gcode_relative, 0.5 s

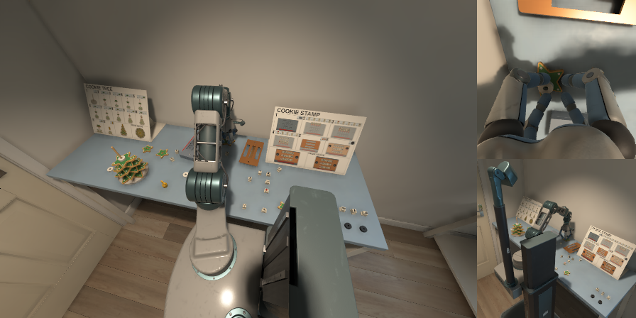R 175 -594 42, 0 0 -100, 71 71 0, 35, tips 0 -29 157, 26 0 156, 0 25 156, -28 0 157. Base. Head -78 50. Camera -44 87 703, 13 -63 -77, -98 -21 0

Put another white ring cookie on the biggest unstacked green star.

G91 G1 X-1.7 Y1.0 Z-13.8 A0.0 B0.0 C0.0 S33.4
